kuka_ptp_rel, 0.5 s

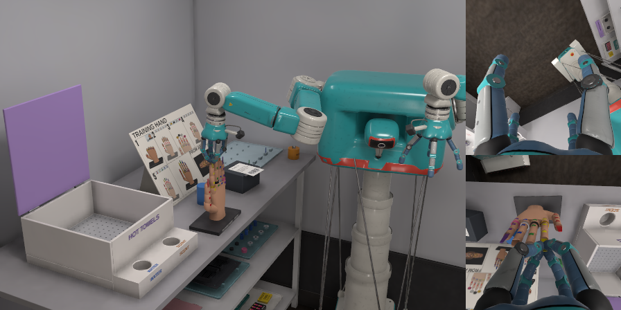R joints 92 -2 92 111 88 100 141, 363 -502 238, -3 -10 -99, 60 -80 6, 1, tips 0 -6 123, 8 0 123, 0 8 123, -7 0 123. L joints 102 46 -70 83 -73 102 -30, 489 148 348, 0 0 -100, 0 -100 0, 126, tips 0 73 123, 73 0 123, 0 -73 123, -73 0 123. Torso joints 457. Base. Camera 2011 64 921, -89 -27 -36, -29 96 0

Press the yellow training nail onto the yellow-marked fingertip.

R: PTP_REL {A1 -0.57, A2 0.29, A3 0.39, A4 -0.47, A5 0.04, A6 0.03, A7 -0.01}
R: GRIP(0.0)
R: SET_thumb({thumb_x 0.0, thumb_y 10.1, thumb_z -7.3})
R: SET_index({index_x -14.9, index_y 0.0, index_z -10.9})
R: SET_middle({middle_x 1.0, middle_y -15.1, middle_z -11.4})
R: SET_ring({ring_x 14.9, ring_y 0.0, ring_z -11.5})
L: PTP_REL {A1 0.00, A2 -0.04, A3 -0.01, A4 -0.05, A5 -0.01, A6 0.00, A7 -0.01}
